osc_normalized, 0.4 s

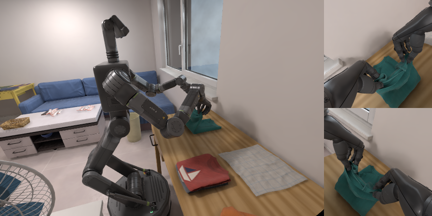R 516 -35 918, -15 21 -97, 96 28 -9, 1, tips 15 35 125, 21 50 126, 4 54 125, -11 46 120, -28 49 109. L 515 85 918, -14 -21 -97, -97 24 9, 0, tips 16 -39 125, 22 -53 126, 5 -56 126, -12 -53 120, -28 -49 109. Base. Camera 89 -903 1362, 16 91 -39, 98 -21 -7

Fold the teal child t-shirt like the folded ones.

[0.280, 0.007, -0.155, -0.019, 0.057, 0.003, 1.00, 0.000, 0.000, 0.000, 0.000, 0.000, 0.000, 0.000, 0.000, 0.000, 0.000, 0.000, 0.000, 0.000, 0.000, 0.000, 0.284, 0.003, -0.155, 0.015, 0.061, -0.003, 1.00, 0.000, 0.000, 0.000, 0.000, 0.000, 0.000, 0.000, 0.000, 0.000, 0.000, 0.000, 0.000, 0.000, 0.000, 0.000, 0.000, 0.000, 0.000]
